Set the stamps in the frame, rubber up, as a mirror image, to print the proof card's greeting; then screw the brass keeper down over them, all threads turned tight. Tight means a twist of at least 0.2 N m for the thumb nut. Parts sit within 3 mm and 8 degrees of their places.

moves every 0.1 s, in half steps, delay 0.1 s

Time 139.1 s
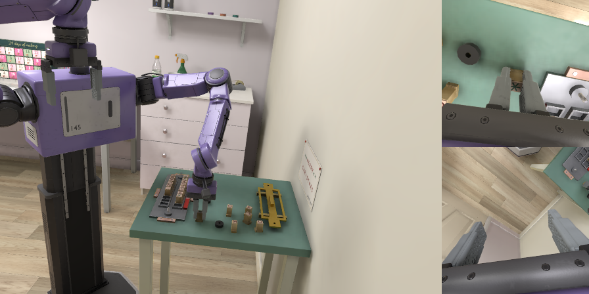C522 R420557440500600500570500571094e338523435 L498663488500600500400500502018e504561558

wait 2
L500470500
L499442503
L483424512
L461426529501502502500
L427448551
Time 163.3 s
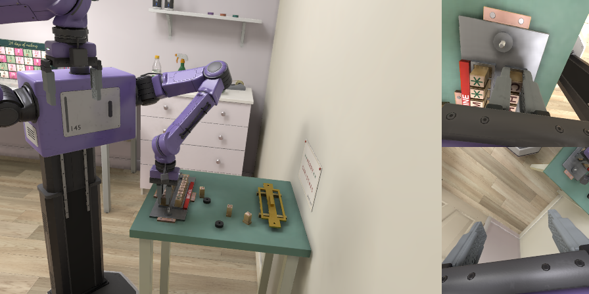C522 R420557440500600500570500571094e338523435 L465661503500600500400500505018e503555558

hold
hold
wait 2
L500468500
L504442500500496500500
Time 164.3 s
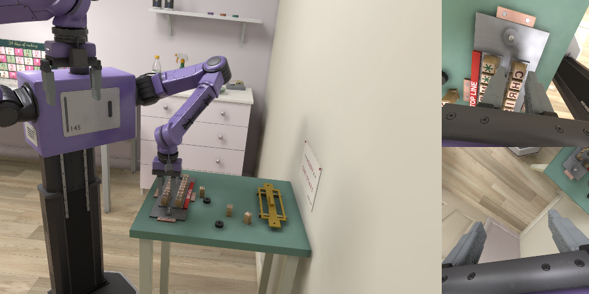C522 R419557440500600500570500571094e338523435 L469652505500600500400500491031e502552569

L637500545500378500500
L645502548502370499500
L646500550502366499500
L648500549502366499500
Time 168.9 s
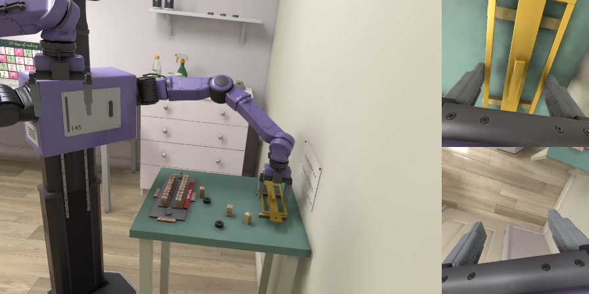C522 R412568432500600500597500524094e331533427 L563657521500600500600500494087e507569574

R448564454500600500500 L428460472500510500500
R463546467500572500500 L397480462500514500500
R478524481500540500500 L376492456500518500500
R490510492500518500500 L370496452500518500500
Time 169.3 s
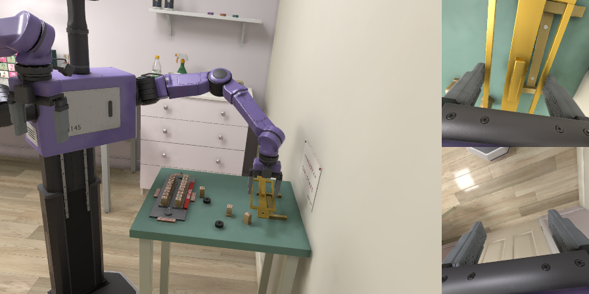C522 R405577425500600500597500475094e323541424 L548652515500600500599500487087e505564579

L367496451498520501500
L367496451499520503500
L365496450499520503500
L367496449500518500500
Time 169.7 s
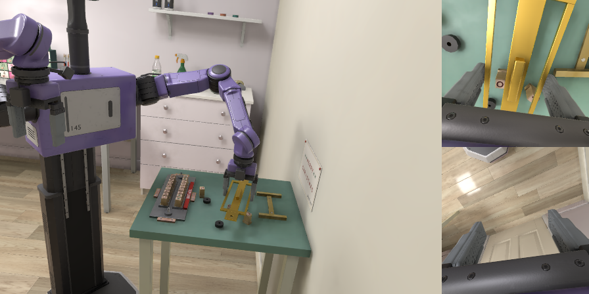C522 R405577425500600500596500473094e323542424 L525652506500600500597500476087e505561579

L367496449500518500500
L367496449500518500500
L367498451501520502500
L367498449501520502500
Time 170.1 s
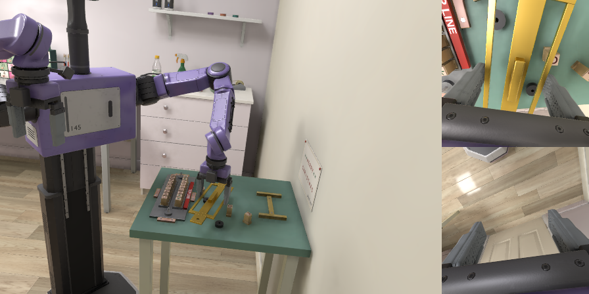C522 R405577425500600500596500473094e323541424 L502652497501600500594500465087e504558571

L366498452499520503500
L365496450498520501500
L365496450498520501500
L367496449500520500500
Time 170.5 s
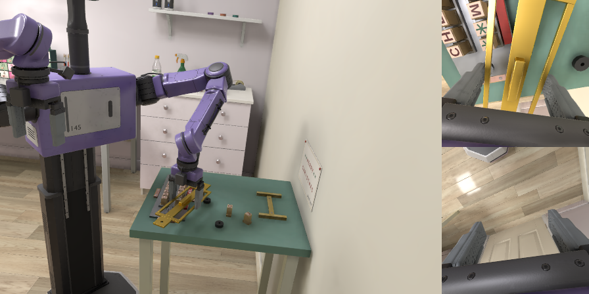C522 R405577425500600500596500473094e323541424 L479652488501600500589500455087e503556557

L367498451501520502500
L374498452499518503500e464498402
L396500460499514503500
L425500471498510501500
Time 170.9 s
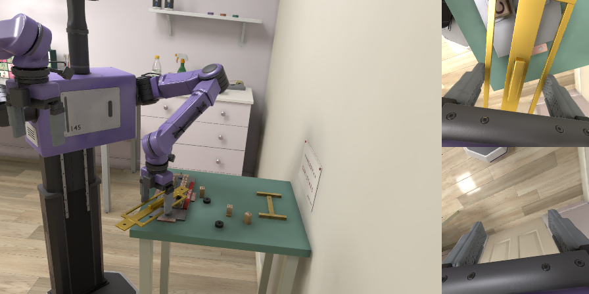C522 R404577424500600500596500473094e323542424 L457652480500600500584500445087e498556541

L458500484
hold
hold
hold
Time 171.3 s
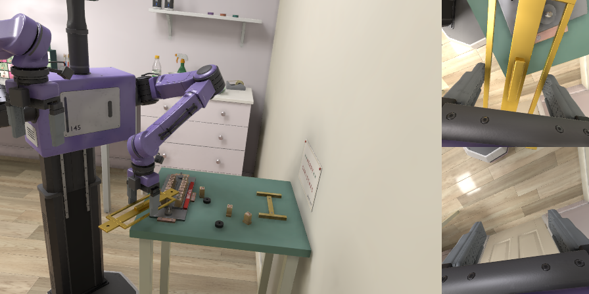C522 R405577425500600500596500473094e323542424 L452653478500600500582500443087e496556537

hold
B500500501
B500500507
B500500520
R503500503 B500500535
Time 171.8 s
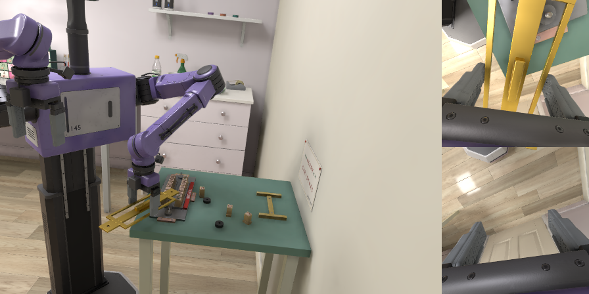C522 R406577425500600500597500474094e325542423 L452653479500600500583500444087e496556539

B500500548
B500500559
L502496504 B500500567
R501498502 B500500572
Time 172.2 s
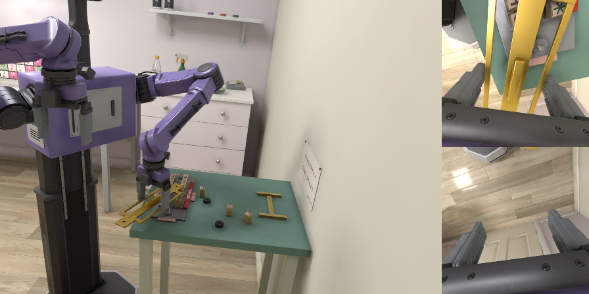C522 R423577430500600500599500489094e346541416 L461653491500600500591500458087e494556559

L499496503 B500500574
B500500573
B500500569
B500500563
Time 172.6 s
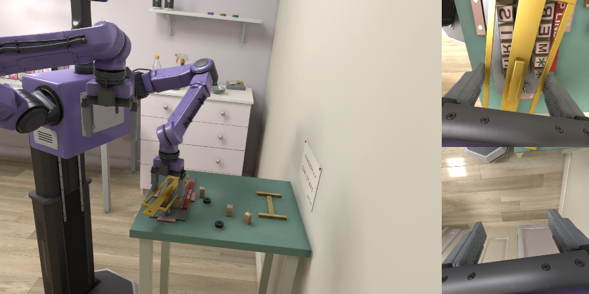C522 R446577443500600500599500511094e373541411 L469653510500600500598500479087e486556584

B500500554
R496500500 B500500543
B500500529
R497500497 L498496496 B500500515
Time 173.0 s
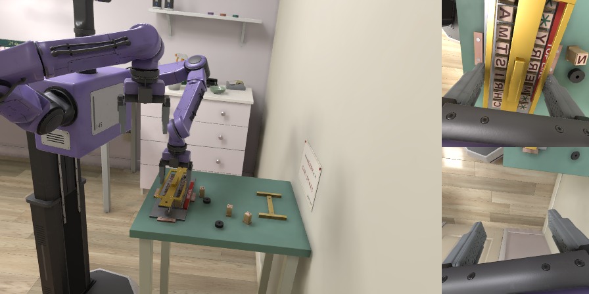C522 R460577455500600500597500526094e390541412 L472653525500600500600500494087e479556598

R496500495
hold
hold
hold
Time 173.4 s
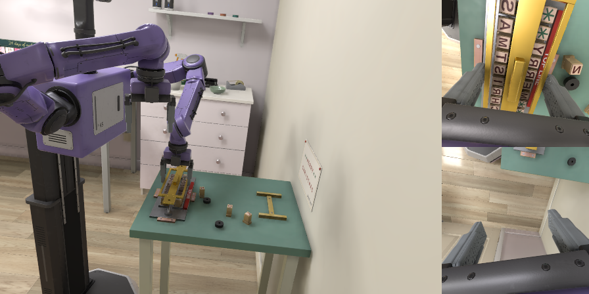C522 R460577455500600500596500528094e391542412 L472653525500600500600500495087e479556598

hold
L499506503
L499514503500502500500
L498516501
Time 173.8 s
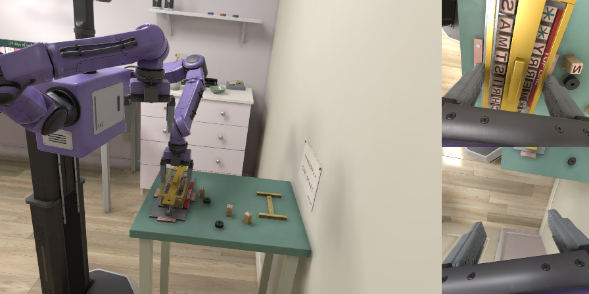C522 R460577455500600500596500528094e391542412 L472653526500600500600500495087e479557598

L500512500
L500510500
L500512500
L498514501
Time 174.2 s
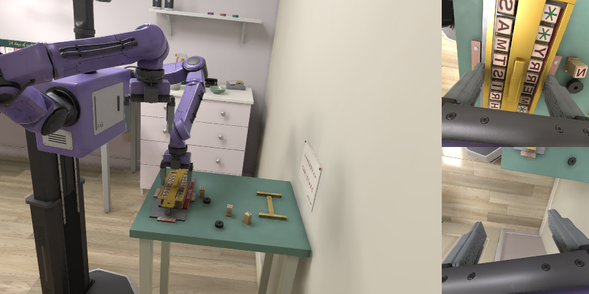C522 R460577455500600500596500528094e391542412 L473656526500600500600500494087e480558597

L498512501
L498512501
L500510500
hold
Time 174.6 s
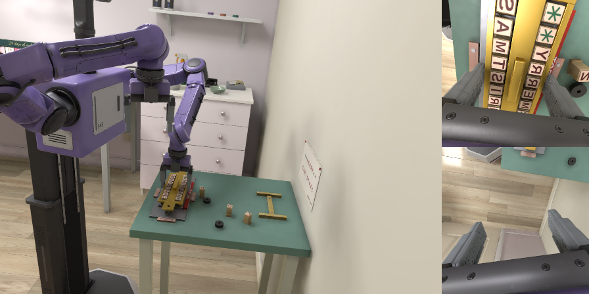C522 R460577455500600500596500528094e391542412 L472659526500600500600500494087e480560597

hold
hold
L498506501
L498514501
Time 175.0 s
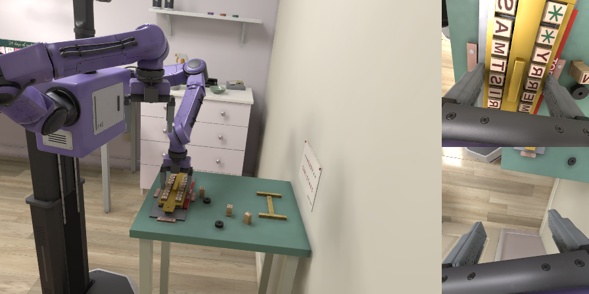C522 R460577455500600500596500528094e391542412 L473660526500600500600500494087e480561596

L498516501
L500508500
hold
hold
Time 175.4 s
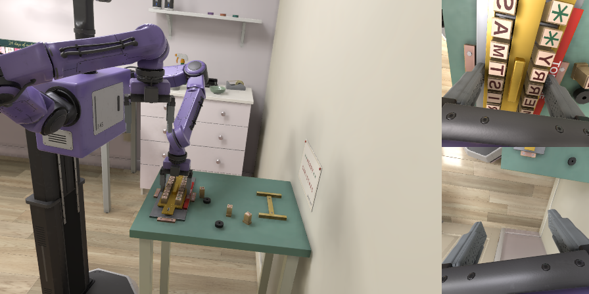C522 R460577455500600500596500528094e391542412 L473663526500600500600500494087e481562596

hold
L498500501500500500510
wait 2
L500500500
hold
